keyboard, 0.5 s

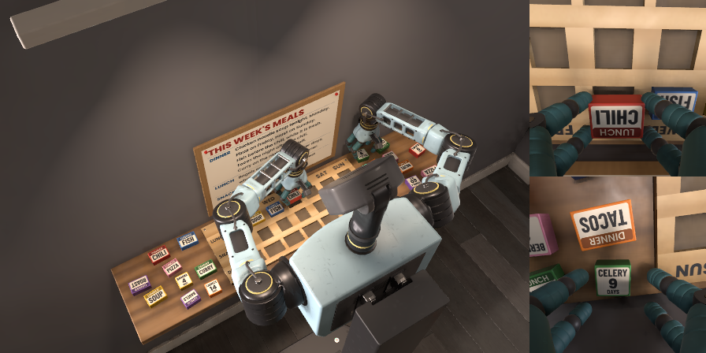R 309 1405 1105, -2 100 2, -92 -1 -39, 53, tips 19 -34 131, 19 35 131, -19 34 131, -19 -34 131. L 56 1401 913, -1 100 -1, -87 -1 -50, 44, tips 19 29 131, 19 -31 131, -19 -31 131, -19 30 131. Base. Camera 1461, -2 82 58, 100 3 0

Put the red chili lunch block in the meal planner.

R> d2 f3 w2 L> d1 f2 x15
